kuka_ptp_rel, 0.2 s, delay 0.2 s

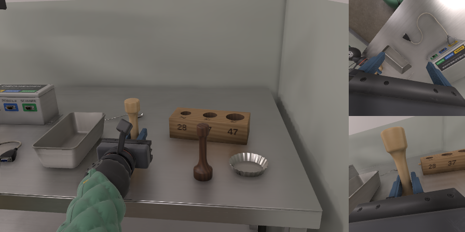R joints 59 30 -83 97 -57 -15 -61, 845 135 58, 59 81 2, 81 -59 0, 23. L joints 100 66 -86 130 -79 97 -115, 573 289 280, 0 0 -100, 0 100 0, 110. Torso joints 678. Camera 621 -559 396, 39 84 -38, 90 -44 -4

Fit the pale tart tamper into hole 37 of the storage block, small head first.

R: PTP_REL {A1 5.26, A2 0.89, A3 -3.15, A4 2.39, A5 6.18, A6 -2.05, A7 -1.84}
R: GRIP(0.0)
